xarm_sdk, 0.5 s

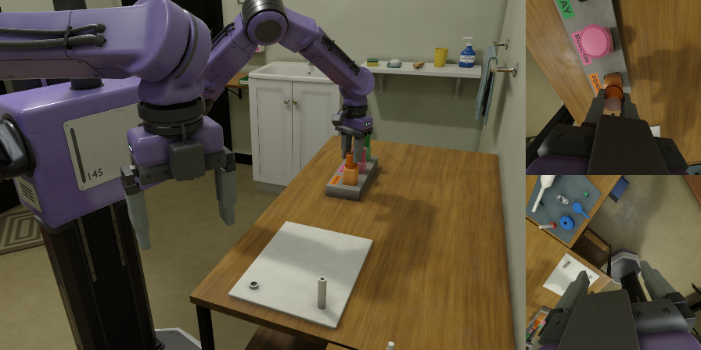R 556 -149 329, 0 0 -100, -36 -93 0, 94. L 353 586 121, 0 0 -100, 99 -16 0, 31. Base. Camera 921 -404 595, -62 66 -43, 74 67 -3
right.set_servo_cartesian([556.0, -149.2, 329.4, 179.8, 0.2, -20.8])
right.set_gripper_position(850)
left.set_servo_cartesian([353.4, 585.8, 120.8, -179.7, -0.1, 80.6])
left.set_gripper_position(277)
base.move(0.0, 0.0, 0.0)

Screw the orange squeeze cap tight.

right.set_servo_cartesian([555.9, -149.7, 329.2, 179.8, 0.2, -20.8])
left.set_servo_cartesian([353.3, 585.6, 120.5, -180.1, 0.2, 8.8])
left.set_gripper_position(246)
